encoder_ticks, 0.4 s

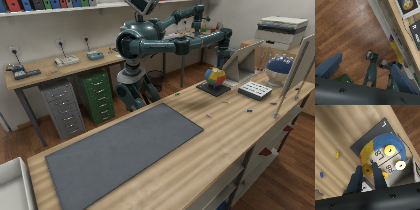R joints 93 1 -83 48 -94 97 -164, 580 -9 188, 1 -1 -100, -52 85 -1, 22. L joints 121 72 -97 114 -72 106 -125, 369 332 283, 0 0 -100, 19 -98 0, 110. Torso joints 369. Base. Camera 549 -1199 642, -27 79 -56, 95 31 -2
3101,2055,1108,2589,982,3154,177,22,3421,2867,949,3348,1231,3259,629,110,369,0,0,2048

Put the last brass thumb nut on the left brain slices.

3101,2058,1108,2595,983,3154,180,0,3422,2867,949,3350,1232,3259,631,110,369,9,12,2048
